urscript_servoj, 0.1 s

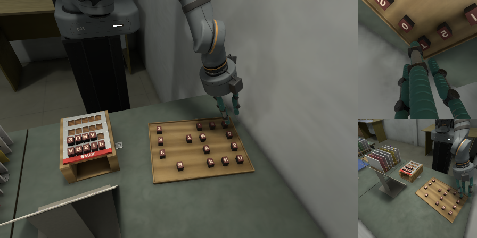R joints -17 -17 53 93 36 28 -2, 569 390 59, 6 38 -92, -14 -91 -39, 38. Torso joints 764. Camera 1000 28 562, -65 27 -71, 34 94 5
servoj([-0.2951, -0.3014, 0.9283, 1.6179, 0.6341, 0.4853, -0.0414])
rq_move(178)
set_torso([0.764])

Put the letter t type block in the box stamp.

servoj([-0.2813, -0.3201, 0.9434, 1.6222, 0.6863, 0.4580, -0.0735])
